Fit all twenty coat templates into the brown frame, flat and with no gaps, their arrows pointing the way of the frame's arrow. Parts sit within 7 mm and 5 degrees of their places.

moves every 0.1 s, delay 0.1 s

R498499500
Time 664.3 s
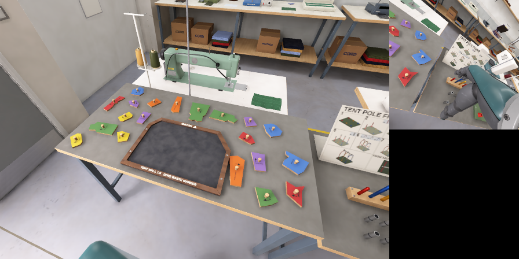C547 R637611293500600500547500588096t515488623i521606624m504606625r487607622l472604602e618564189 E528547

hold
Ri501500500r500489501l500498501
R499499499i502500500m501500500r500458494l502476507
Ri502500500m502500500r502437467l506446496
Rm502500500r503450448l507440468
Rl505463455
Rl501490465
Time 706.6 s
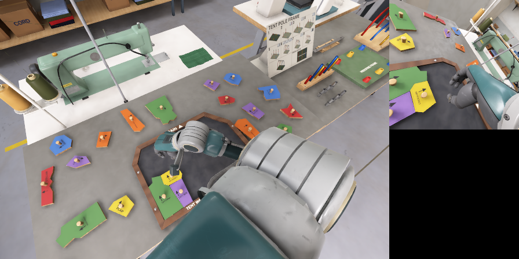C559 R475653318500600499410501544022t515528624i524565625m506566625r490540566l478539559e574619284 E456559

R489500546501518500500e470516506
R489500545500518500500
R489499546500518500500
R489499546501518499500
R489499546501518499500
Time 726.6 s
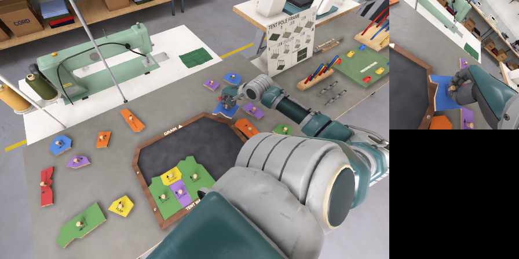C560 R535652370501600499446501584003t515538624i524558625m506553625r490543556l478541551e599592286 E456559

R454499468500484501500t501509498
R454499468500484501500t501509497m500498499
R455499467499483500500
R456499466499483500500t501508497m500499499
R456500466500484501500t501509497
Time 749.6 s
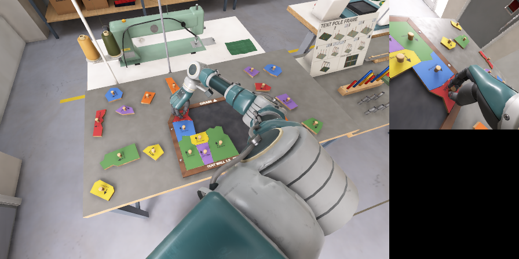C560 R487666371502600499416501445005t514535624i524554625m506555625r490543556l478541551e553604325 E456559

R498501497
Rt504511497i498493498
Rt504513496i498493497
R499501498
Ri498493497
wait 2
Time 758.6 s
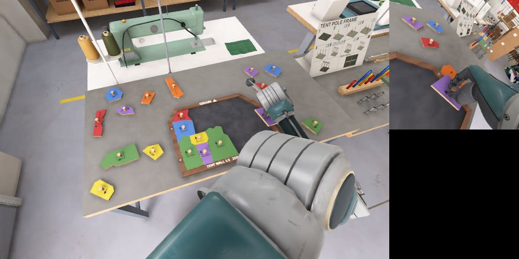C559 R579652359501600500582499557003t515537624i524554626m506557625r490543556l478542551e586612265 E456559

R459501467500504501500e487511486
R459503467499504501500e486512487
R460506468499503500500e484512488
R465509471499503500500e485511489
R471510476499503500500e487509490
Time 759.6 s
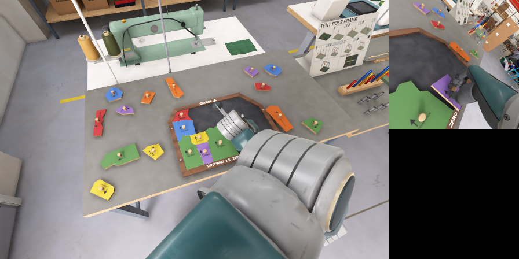C559 R551657336500600500587500549003t515537624i524554626m506557625r490543556l478542551e576620255 E456559

hold
hold
hold
hold
R499500499
hold
R499501499
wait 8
R500499500
hold
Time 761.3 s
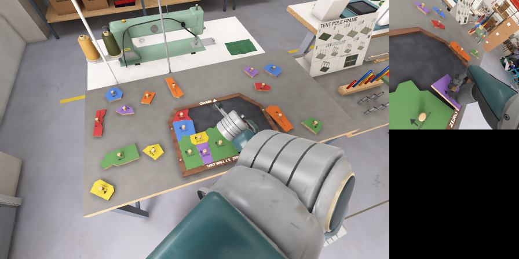C559 R551658336500600500587500550003t515537624i524554626m506557625r490543556l478542551e576620255 E456559

hold
hold
R499503499500497500500
R499507499500495500500
R500509500500495500500
R500509500500496500500
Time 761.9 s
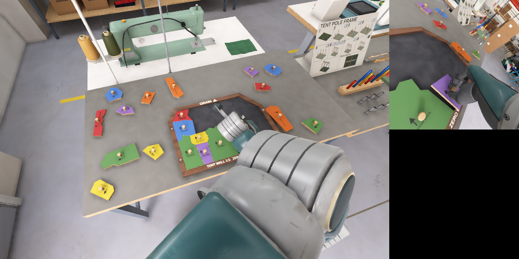C559 R551660336500600499585500553003t515537624i524554626m506557625r490543556l478542551e577619254 E456559

R499509500
R499508499
R499507500
R499506499
R498504498
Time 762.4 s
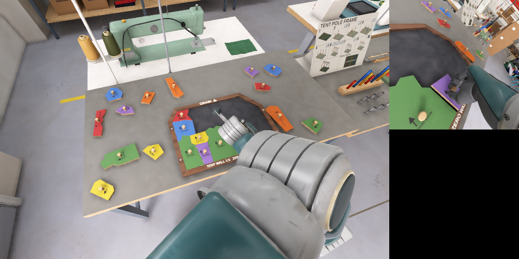C559 R551664336500600499583500556003t515537624i524554626m506557625r490543556l478542551e577619253 E456559

R497502497
R497501497
hold
R498501498
R499502499
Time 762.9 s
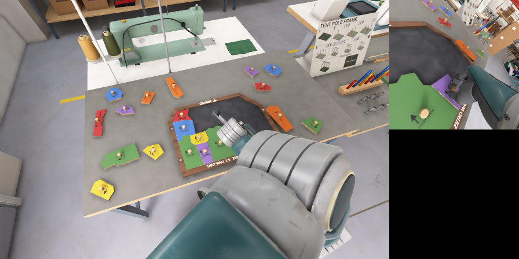C559 R551665335500600499583500556003t515537624i524554626m506557625r490543556l478542551e576619252 E456559

hold
Rt503512496i498493497
hold
hold
hold
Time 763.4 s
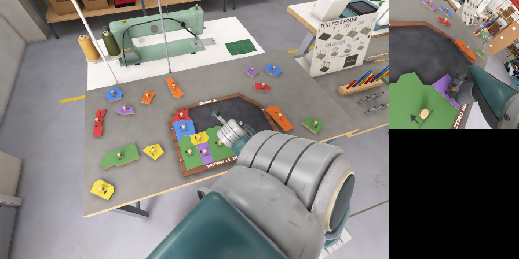C559 R551666335500600500583500556003t516537624i524554626m506557625r490543556l478542551e576619252 E456559

Rt501506499i499497499m500497499
R499501499t499500500i500500501m500499500
Rt500499500i500501500m500501500
Rt500499500i500502500m500502500
Rt500498499i500503499m500502499
R499499499t500497500i500504500m500503500
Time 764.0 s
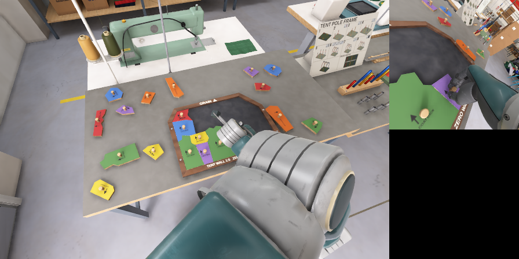C559 R550666335500600500583500556007t515535625i524555626m506559625r490543556l478542551e576619252 E456559

R499490499t500492500i501512500m500508500r500498504l500499503e505497504
R499480499i499512499r500499503
R496473500500498499500t500496500i499506500m500503500r500498507l501498506
R491473500500496499500r500500504l500499504
R481478500500491500500i500498500r500500504l500500503
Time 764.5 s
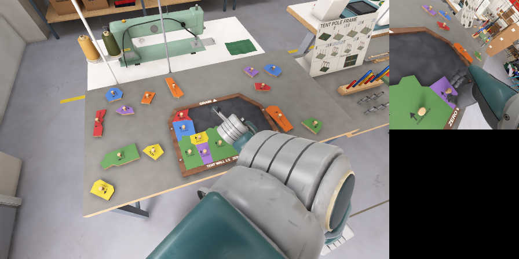C559 R548655335501600500581500559023t515528625i524566626m506566625r490541563l478540557e578618254 E456559

R471486499500486500500r500500502l500500502
R458493499500479500500t500501500r500500502e504499517
R447498498500473500500e504499522
R439500496500468500500r500499501l501500501
R435500493500465500500r500499501
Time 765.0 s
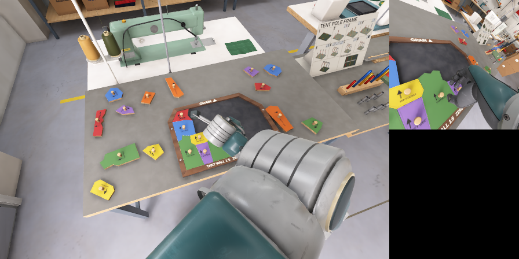C559 R526652334501600500552500585022t515529625i524565625m506566625r490541565l478540559e579619264 E456559

R434499491500464501500
R434500489499464501500r500500501l500499501e492503531
R435500487499465501500e489503533
R436500485500465501500
R437500482500464501500
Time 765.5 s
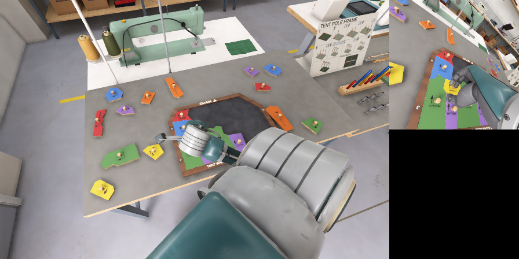C559 R493652329501600500491501600022t515529625i524565625m506566625r490540566l478539560e572621280 E456559

R438500480500464501500
R439500477499464501500
R439500475499464501500
R440500473500464501500
R441500471500464501500
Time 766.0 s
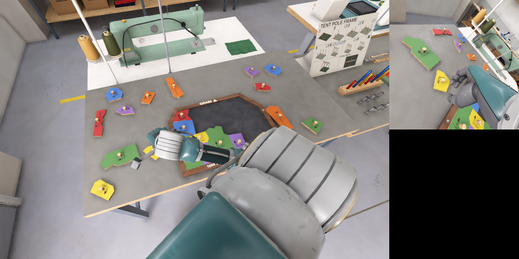C559 R461653317502600500433501574022t515529625i524565625m506566625r490540566l478539560e558624293 E456559

R442499469499464501500
R443499467499464501500
R443499464499464501500
R445500462499465501500
R448502462499467502500
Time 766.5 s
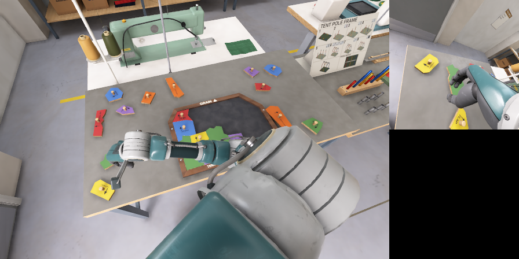C559 R432653300502600500402502519022t515529625i524565625m506566625r490540566l478539560e535625304 E456559

R454504464499470502500
R463507470499476501500
R472509476499482501500
R482510483499488501500
R489508489499492501500
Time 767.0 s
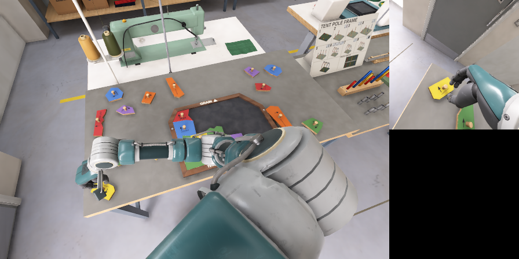C559 R415657287501600499402501478022t515529625i524565625m506566625r490540566l478539560e518623306 E456559

hold
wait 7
R500500498
hold
hold
R500500498
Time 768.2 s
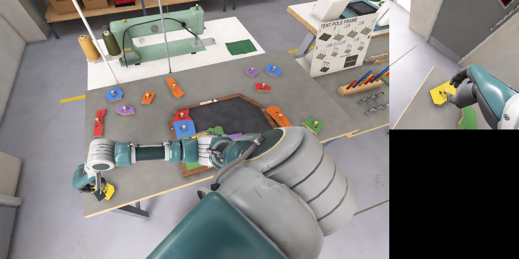C559 R414658286501600499403500476022t515529625i524565625m506566625r490540566l478539560e517623306 E456559

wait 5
R499504499
R498509500
R498513499
R498515499
R500515499
